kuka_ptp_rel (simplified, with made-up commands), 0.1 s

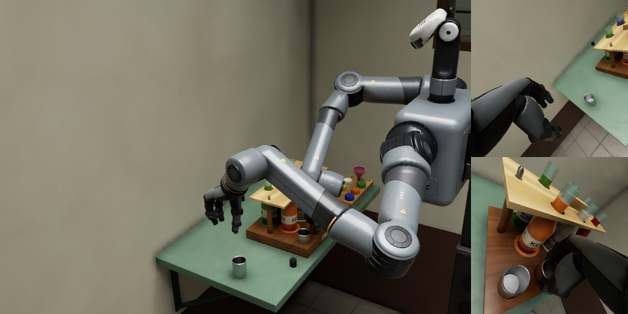R joints 99 5 -105 89 -105 88 -31, 380 83 64, -1 -1 -100, 73 -68 0, 34, tips 17 21 123, 26 72 125, 6 71 124, -14 43 57. L joints -31 66 45 125 83 -74 -3, 415 483 268, 0 1 -100, -97 23 0, 50, tips 17 -14 123, 27 -79 124, 6 -80 125, -13 -40 66. Torso joints 706. Base. Camera -300 1356 960, 56 -72 -41, -81 -59 -5

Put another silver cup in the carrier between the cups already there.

R: PTP_REL {A1 -0.15, A2 -0.23, A3 -0.12, A4 -0.27, A5 -0.08, A6 -0.08, A7 0.01}
R: GRIP(19.8)
